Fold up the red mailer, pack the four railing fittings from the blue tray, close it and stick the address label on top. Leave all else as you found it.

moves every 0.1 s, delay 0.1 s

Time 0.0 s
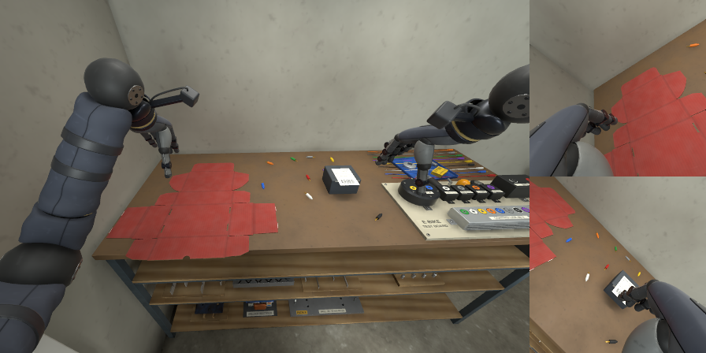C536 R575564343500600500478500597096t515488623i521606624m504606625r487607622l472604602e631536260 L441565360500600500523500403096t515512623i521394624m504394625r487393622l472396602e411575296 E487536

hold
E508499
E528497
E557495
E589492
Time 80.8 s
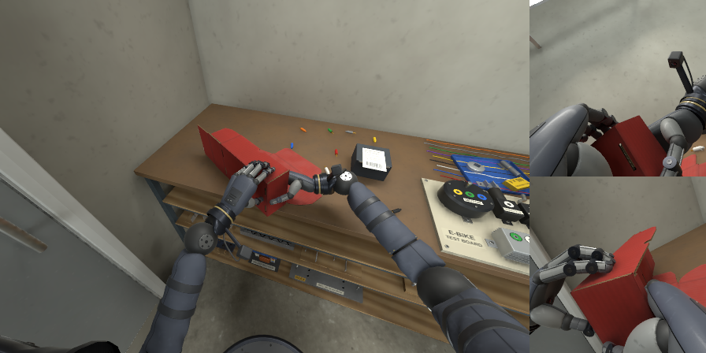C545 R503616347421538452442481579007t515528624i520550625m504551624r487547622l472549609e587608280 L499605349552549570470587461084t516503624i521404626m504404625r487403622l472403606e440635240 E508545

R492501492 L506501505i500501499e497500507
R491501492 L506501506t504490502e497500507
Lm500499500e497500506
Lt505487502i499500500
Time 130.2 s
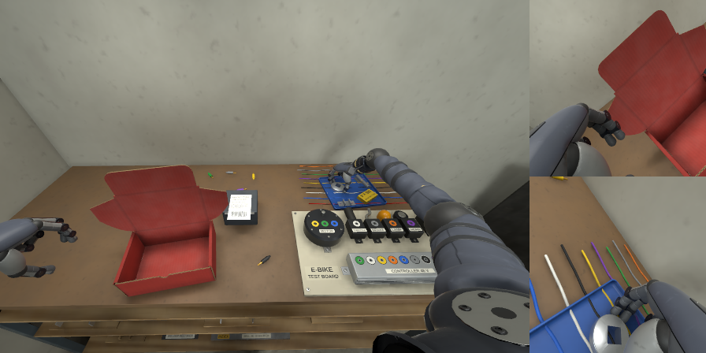C540 R579647412500600500449500586051t515510625i524577625m506576625r490540565l479539560e597586315 L395593305502597526494526404044t515483624i523424625m506423626r490460567l478461559e370589201 E478540

Rt501518498i499492499m500493498
Rt501518498i499489499m500491498r500500497l501501497
Rm500490498r500500497
Rl500500498
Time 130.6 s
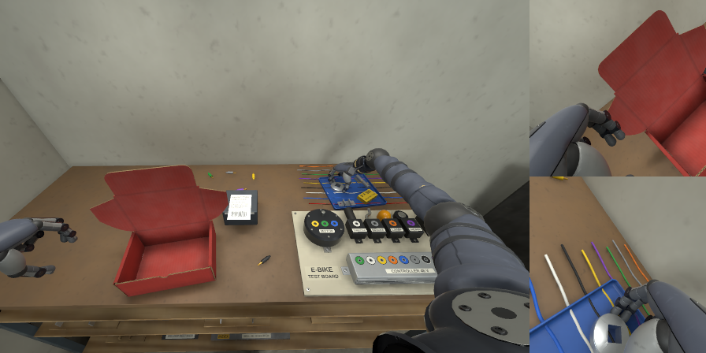C540 R579647412500600500449500586049t515512624i524576626m506576625r491540562l479540556e597586315 L395593305502597526494526404044t515483624i523424625m506423626r490460567l478461559e370589201 E478540

Rt500519497m500491498r499500497l500500498
hold
Rr500501497l500501498
R500500499
Rt501519498r500501498l500501498
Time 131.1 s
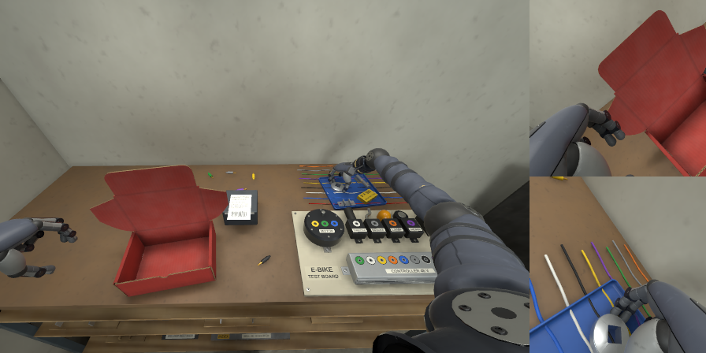C540 R579647412500600500449500586049t515512624i524576626m506576625r490540558l479540553e597586315 L395593305502597526494526404044t515483624i523424625m506423626r490460567l478461559e370589201 E478540

hold
hold
R499484499r500501499l500501499
R497466497500499500500
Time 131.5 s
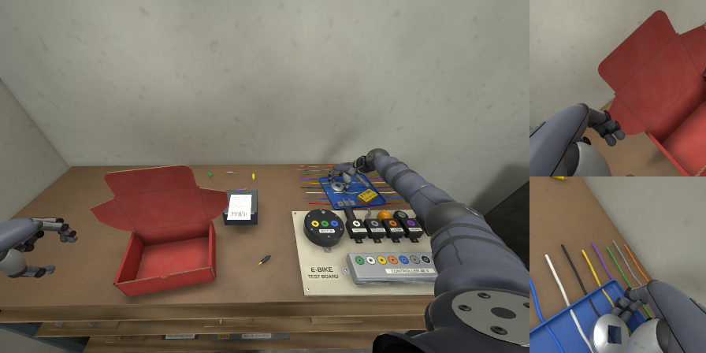C540 R579644412500600500449500586049t515511624i524576626m506576625r490541557l478541552e598585314 L395593305502597526494526404044t515483624i523424625m506423626r490460567l478461559e370589201 E478540

R491457492500497500500
R484458485500496500500r499502499e520481491
R477460479500494500500
R472463474500493500500
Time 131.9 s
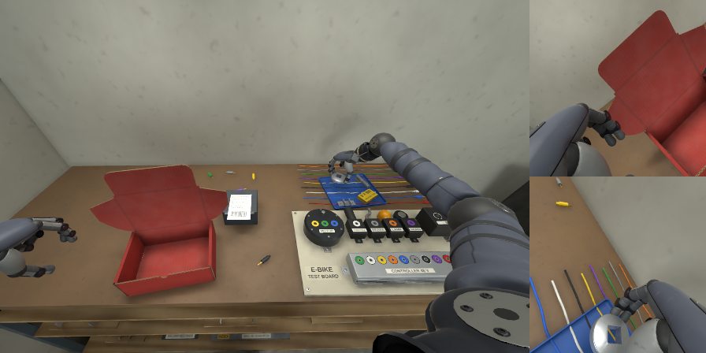C540 R572626406500600500444500583049t515511624i524576626m506576625r490543555l478542551e606577311 L395593305502597526494526404044t515483624i523424625m506423626r490460567l478461559e370589202 E478540

R467470470500490500500
R464478467499488500500
R461484465499487500500
R460487464500486501500
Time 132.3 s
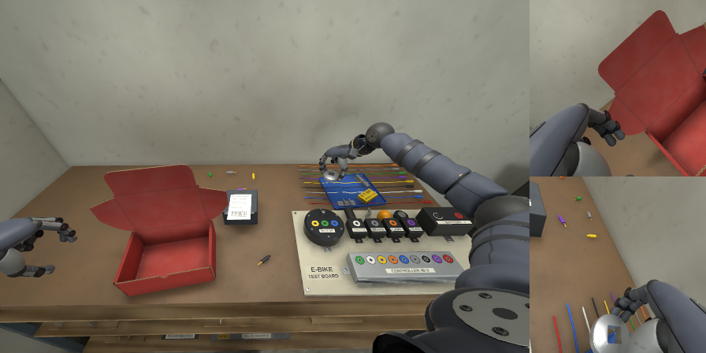C540 R557616392501600500431500572049t515511624i524576626m506576625r490543555l478542551e611573306 L395593305502597526494526404044t515483624i523424625m506423626r490460567l478461559e370589202 E478540

R459489463500486501500
R459491463499486500500
R459493463499487500500
R459496463499489501500
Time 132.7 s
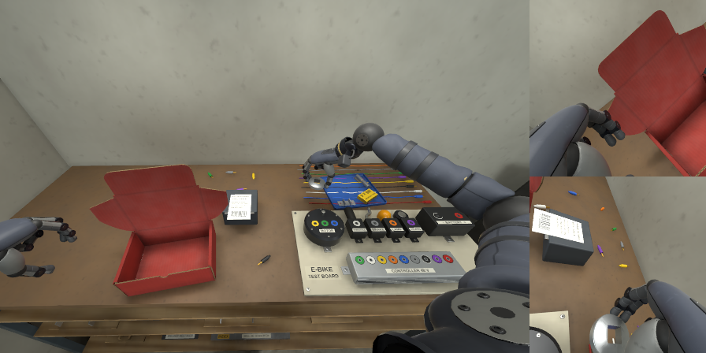C540 R539612377501600500418500557049t515511624i524576626m506576625r490543555l478542551e612572306 L395593305502597526494526404044t515483624i523424625m506423626r490460567l478461559e370589202 E478540

R459498463500490501500
R459500463500491500500e493506506
R458500463500491500500e490507509
R458501463499491500500
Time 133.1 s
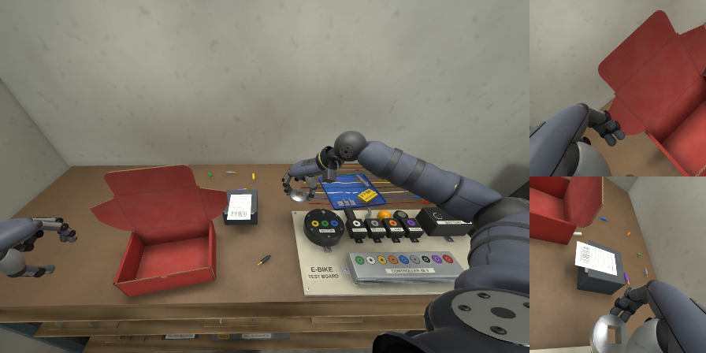C539 R521612361500600501411500545049t515511624i524576626m506576625r490543555l478542551e609575308 L395593305501597526494526404044t515483624i523424625m506423626r490460567l478461559e370589202 E478540

R459502462499491500500
R459504463500492501500
R459505463500492501500
R459505463499492500500
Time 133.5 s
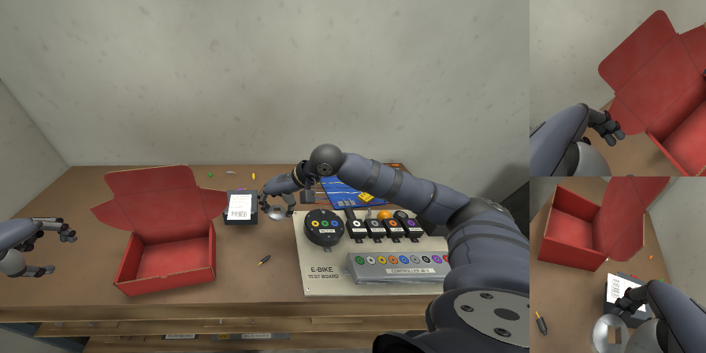C540 R503613345500600500406500533049t515511624i524576626m506576625r490543555l478542551e601582314 L395593305502597526494526404044t515483624i523424625m506423626r490460567l478461559e370589202 E478540

R458505464499492500500
R456505467500492500500
R453506474500490500500
R449505481500489501500
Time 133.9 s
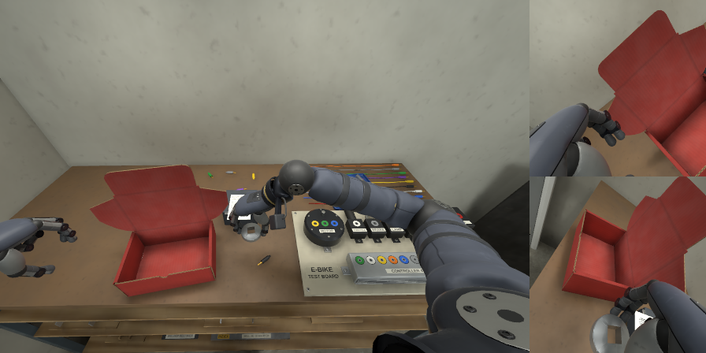C539 R484616331501600500402501521049t515511624i524576626m506576625r490543555l478542551e584590321 L395593305501597526494526404044t515483624i523424625m506423626r490460567l478461559e370589202 E478540

R447505486500489501500
R446505489500489500500
R446505489500488500500
R446504489500488501500
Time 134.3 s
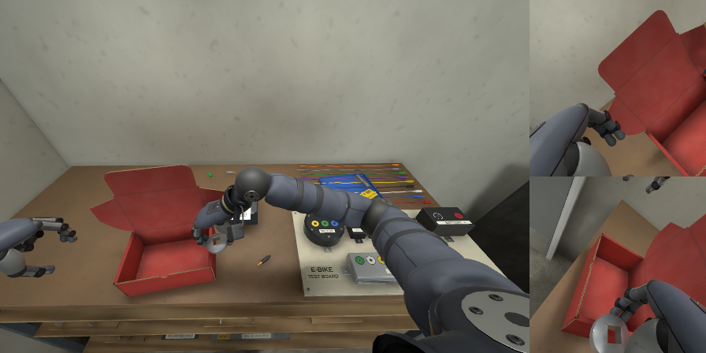C540 R461618326501600500400501503049t515511624i524576626m506576625r490543555l478542551e560595327 L395593305501597526494526404044t515483624i523424625m506423626r490460567l478461559e370589201 E478540

R448506489500489501500
R453509490500490501500
R466518493501492501500
R481528496501495501500
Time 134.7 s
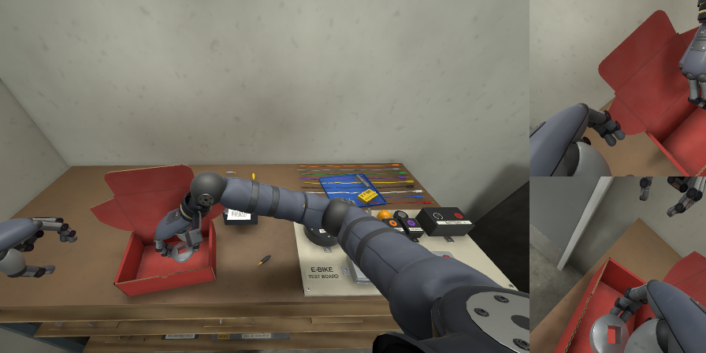C540 R441623322500600500401500488049t515511624i524576626m506576625r490543555l478542551e541596327 L395593305502597526494526404044t515483624i523424625m506423626r490460567l478461559e370589202 E478540

R494536499500498500500e498511493
R501537501t502519498m499491498
R503534501
R502529500
